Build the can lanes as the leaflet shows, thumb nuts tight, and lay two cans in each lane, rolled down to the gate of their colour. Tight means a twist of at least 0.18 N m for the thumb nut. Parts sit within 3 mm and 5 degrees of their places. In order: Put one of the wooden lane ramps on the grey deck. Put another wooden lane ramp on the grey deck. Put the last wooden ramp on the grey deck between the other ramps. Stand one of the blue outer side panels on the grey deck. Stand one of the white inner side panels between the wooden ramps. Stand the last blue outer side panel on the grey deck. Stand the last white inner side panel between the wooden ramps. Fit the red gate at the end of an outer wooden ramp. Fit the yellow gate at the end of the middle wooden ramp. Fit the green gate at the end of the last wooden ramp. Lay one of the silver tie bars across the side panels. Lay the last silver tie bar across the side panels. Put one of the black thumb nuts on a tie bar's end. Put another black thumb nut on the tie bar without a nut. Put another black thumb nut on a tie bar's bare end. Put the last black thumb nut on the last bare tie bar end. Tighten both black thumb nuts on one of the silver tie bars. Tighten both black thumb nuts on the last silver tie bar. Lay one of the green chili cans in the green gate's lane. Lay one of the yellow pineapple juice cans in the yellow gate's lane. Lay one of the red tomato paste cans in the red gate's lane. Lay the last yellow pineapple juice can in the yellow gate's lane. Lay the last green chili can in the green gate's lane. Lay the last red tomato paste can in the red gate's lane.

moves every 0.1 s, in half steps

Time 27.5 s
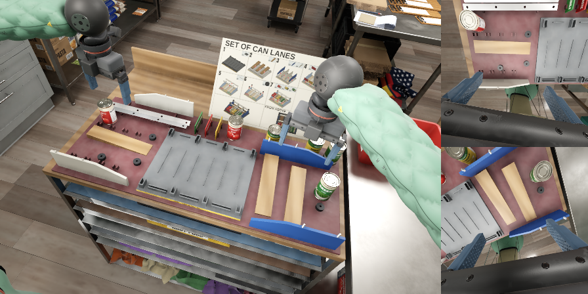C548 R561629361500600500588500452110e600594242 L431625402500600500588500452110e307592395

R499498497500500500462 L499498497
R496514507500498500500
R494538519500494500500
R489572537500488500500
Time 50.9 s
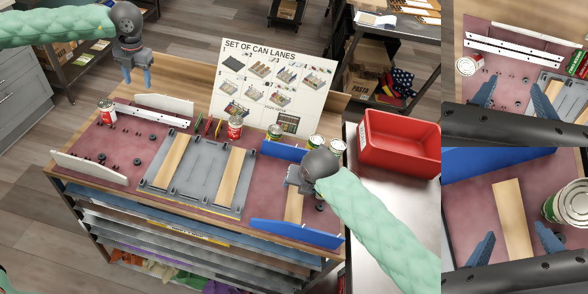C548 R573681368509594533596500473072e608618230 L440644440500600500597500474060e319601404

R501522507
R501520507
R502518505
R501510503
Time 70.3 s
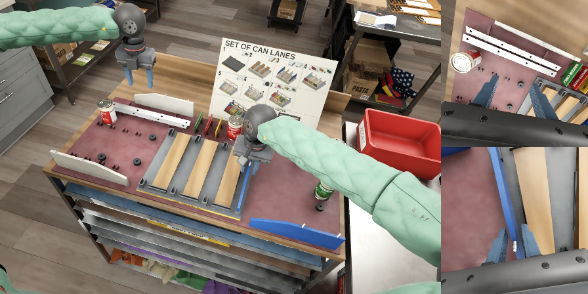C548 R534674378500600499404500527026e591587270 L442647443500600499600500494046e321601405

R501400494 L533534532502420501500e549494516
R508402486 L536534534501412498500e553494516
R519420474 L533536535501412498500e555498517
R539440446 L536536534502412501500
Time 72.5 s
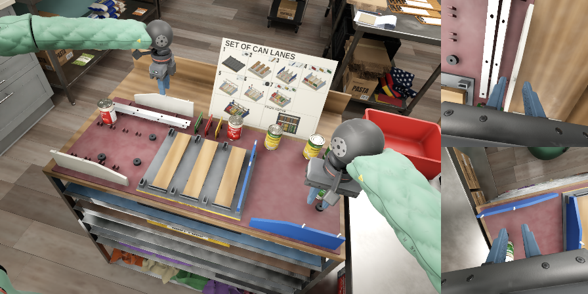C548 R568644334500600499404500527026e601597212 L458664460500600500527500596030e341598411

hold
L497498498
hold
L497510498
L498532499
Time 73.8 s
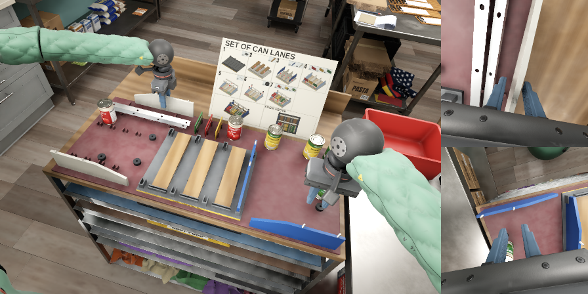C548 R568644334500600500404500527026e601597212 L457679460500600500527500596030e341604413

L497518501
L497506498
hold
hold
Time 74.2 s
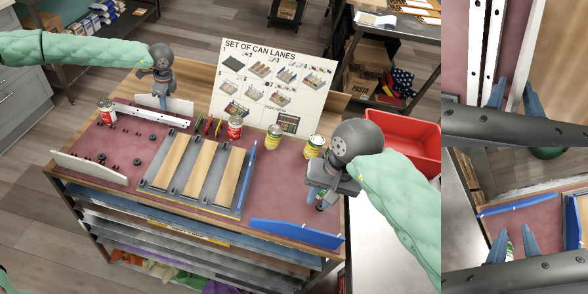C548 R568644334500600499404500527026e601597212 L457683460500600500527500596030e341606413

L497498501501500498470
hold
L498498499
hold
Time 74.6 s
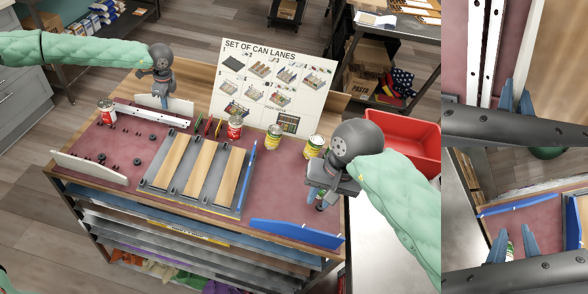C548 R568644334500600499404500527026e601597212 L457683460500600500527500596008e341606413

hold
hold
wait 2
L498468499
L498440495502498501500
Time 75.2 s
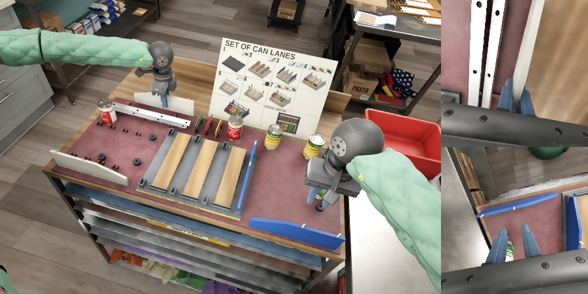C548 R568644334500600499404500527026e601597212 L458681460500600500527500596008e341605413

L505424478503486499500e515462490
L516426454504470500500e518456487
L529442422509450500500e526454487
L538466398512434500500e535450487
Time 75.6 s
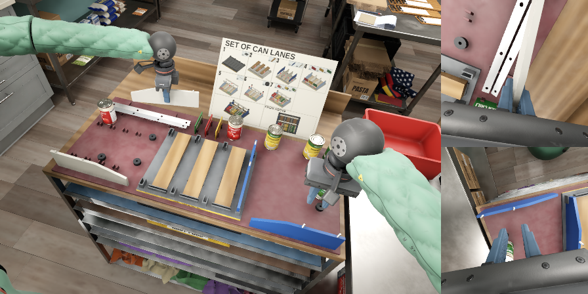C548 R568644334500600500404500527026e601597212 L461667451500600504506496600008e341595410

L544482385513426501500e552444485
L546486377512422502500e569440483
L543492377510422506500e583442482
L543490377511420509500e598438476
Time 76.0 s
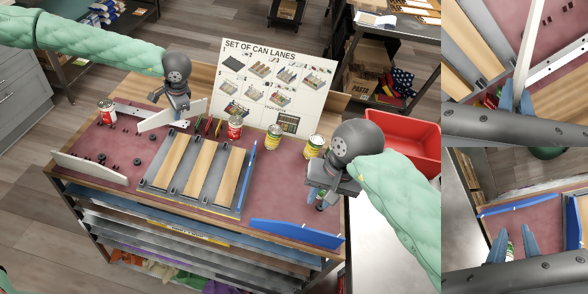C548 R568644334500600499404500527026e601597212 L473665422491599512446485583008e353582405

L539490380511420509500e605438471
L539490380509422509500e607444468
L532490392506432510500e602454469
L529492406504440509500e591466473
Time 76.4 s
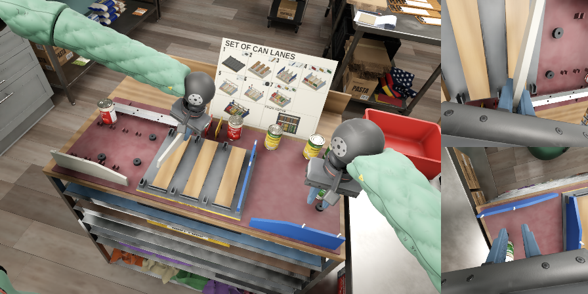C548 R568644334500600499404500527026e601597212 L482663399477597511413475543008e372568398

L519494433503456506500e568480481
L513494457501472503500e548492488
L504494480499486502500
L499496493
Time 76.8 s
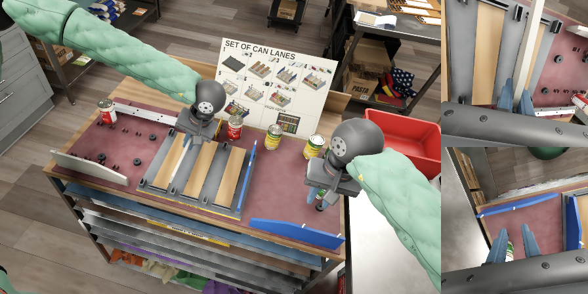C548 R568644334500600499404500527026e601597213 L485663391473596507408472526008e381563394

hold
hold
L498530499
L497562498
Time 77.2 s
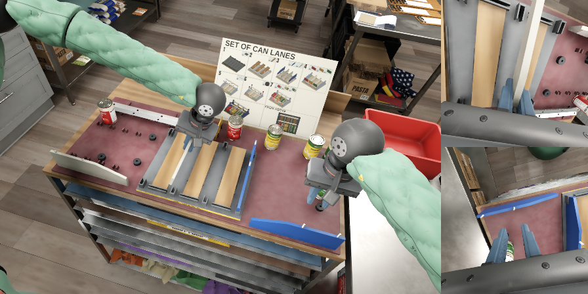C548 R568644334500600500404500527026e601597212 L485668391473596507408472526008e382564395

L497562498
L498540499
L498520499
L496510500
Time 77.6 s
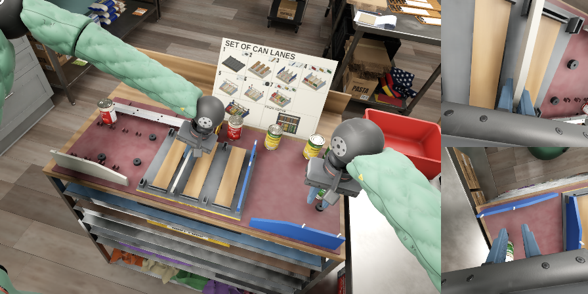C548 R568644334500600499404500527026e601597212 L485676391473596507408472526008e385569398

hold
L498502503
L499502506
L498502508
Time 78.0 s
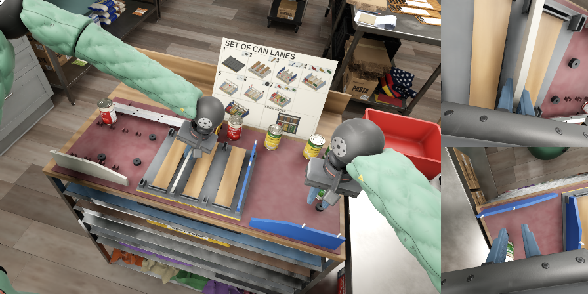C548 R568644334500600500404500527026e601597213 L485676392473596508408472526008e385569398

hold
hold
L497500501
L497500498
L500502496
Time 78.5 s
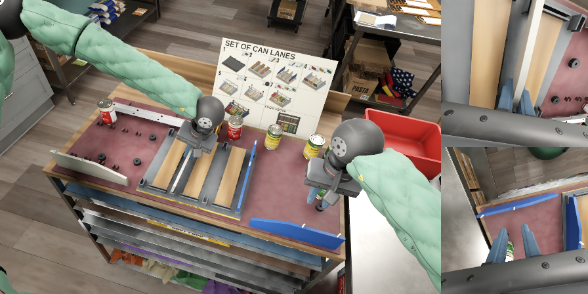C548 R568644334500600499404500527026e601597213 L485676392473596508408472526008e385569398

L502502497498500499500
L499504497494500490500
L497504498492500482500
L494504499490500476500
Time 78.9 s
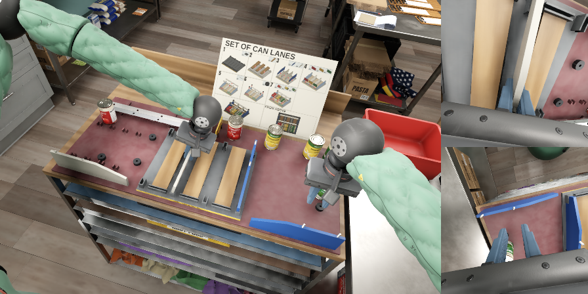C548 R568644334500600499404500527026e601597213 L485677391479598506406478527008e381571399

L494506499490500476500e456528521
L494508499492500477500
L494508499493500480500
L496508500494500485500
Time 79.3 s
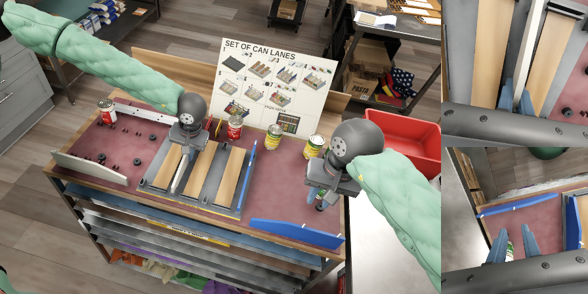C548 R568644334500600499404500527026e601597212 L484679391496600501404496527008e370575403

L496506500
L497506498499500497500
L497506498499500497500
L496504500
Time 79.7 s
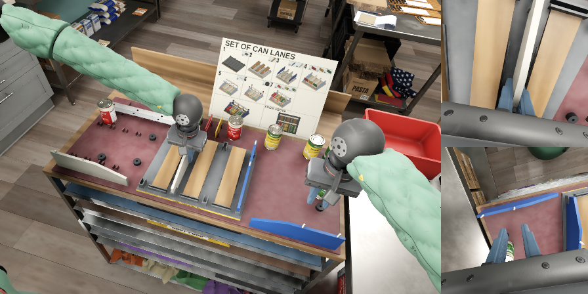C548 R568644334500600500404500527026e601597212 L484681391500600500404500527008e368577404

L496502500
hold
hold
L497500498500500500518
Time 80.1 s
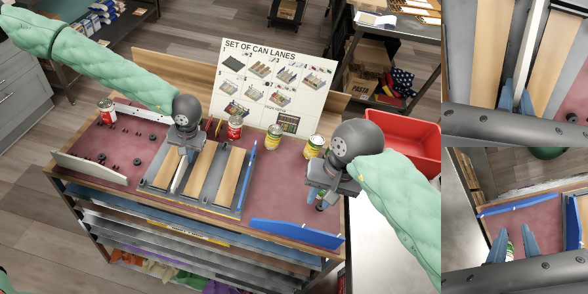C548 R568644334500600499404500527026e601597213 L484681392500600500404500527008e367577404

hold
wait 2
L498496499
hold
hold
